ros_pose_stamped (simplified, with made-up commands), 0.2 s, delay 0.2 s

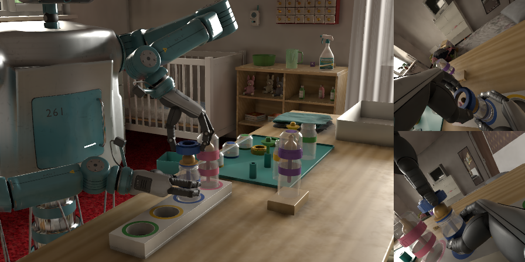R 449 138 876, 6 96 -26, 100 -6 0, 48, tips 15 15 124, 21 78 125, 4 79 125. L 451 142 971, 0 0 -100, -69 -72 0, 51, tips 15 -12 125, 21 -78 125, 4 -78 126. Base. Camera 1260 -578 1291, -71 66 -25, 68 73 -1
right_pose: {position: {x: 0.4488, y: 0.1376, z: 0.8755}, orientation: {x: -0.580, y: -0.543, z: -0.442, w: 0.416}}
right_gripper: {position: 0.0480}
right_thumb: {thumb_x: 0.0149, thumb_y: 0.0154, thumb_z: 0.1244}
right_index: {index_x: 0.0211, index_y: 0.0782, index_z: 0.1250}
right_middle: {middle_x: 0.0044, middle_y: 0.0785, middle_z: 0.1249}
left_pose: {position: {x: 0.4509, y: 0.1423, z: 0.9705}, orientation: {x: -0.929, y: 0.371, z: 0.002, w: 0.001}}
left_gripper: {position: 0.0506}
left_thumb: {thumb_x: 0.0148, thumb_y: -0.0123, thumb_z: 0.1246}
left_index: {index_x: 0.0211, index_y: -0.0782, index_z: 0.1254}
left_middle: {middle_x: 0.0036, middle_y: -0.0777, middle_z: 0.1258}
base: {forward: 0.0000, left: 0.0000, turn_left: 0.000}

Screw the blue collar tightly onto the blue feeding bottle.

right_pose: {position: {x: 0.4488, y: 0.1377, z: 0.8754}, orientation: {x: -0.580, y: -0.544, z: -0.442, w: 0.416}}
right_gripper: {position: 0.0331}
right_thumb: {thumb_x: 0.0193, thumb_y: 0.0606, thumb_z: 0.1080}
right_index: {index_x: 0.0201, index_y: 0.0469, index_z: 0.1160}
right_middle: {middle_x: 0.0048, middle_y: 0.0611, middle_z: 0.1199}
left_pose: {position: {x: 0.4509, y: 0.1427, z: 0.9517}, orientation: {x: -0.928, y: 0.372, z: 0.001, w: -0.001}}
left_gripper: {position: 0.0362}
left_thumb: {thumb_x: 0.0170, thumb_y: -0.0427, thumb_z: 0.1185}
left_index: {index_x: 0.0203, index_y: -0.0580, index_z: 0.1213}
left_middle: {middle_x: 0.0048, middle_y: -0.0665, middle_z: 0.1232}
